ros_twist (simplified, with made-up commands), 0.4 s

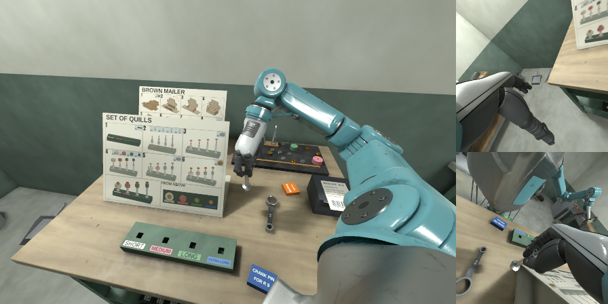R 355 -345 997, 0 -1 -100, -16 99 -1, 0, tips 15 39 124, 24 51 125, 5 57 125. L 516 235 1001, 0 0 -100, -100 0 0, 96, tips 15 12 123, 21 -106 124, 4 -106 125. Base. Head -46 36. Camera 155 -63 1312, 56 -58 -59, -72 -70 0

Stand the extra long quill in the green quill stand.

right_twist: {linear: {x: -0.058, y: 0.201, z: 0.012}, angular: {x: 0.00, y: 0.00, z: 0.98}}
right_gripper: {position: 0.000}
right_thumb: {thumb_x: -0.003, thumb_y: -0.001, thumb_z: 0.001}
right_index: {index_x: 0.000, index_y: 0.000, index_z: 0.000}
right_middle: {middle_x: 0.000, middle_y: 0.000, middle_z: 0.000}
left_twist: {linear: {x: 0.000, y: 0.000, z: 0.000}, angular: {x: 0.00, y: 0.00, z: 0.00}}
left_gripper: {position: 0.096}
left_thumb: {thumb_x: 0.000, thumb_y: 0.000, thumb_z: 0.000}
left_index: {index_x: 0.000, index_y: 0.000, index_z: 0.000}
left_middle: {middle_x: 0.000, middle_y: 0.000, middle_z: 0.000}
cmd_vel: {linear: {x: 0.000, y: 0.000}, angular: {z: 0.000}}
head: {pan: 0.00, tilt: 0.00}
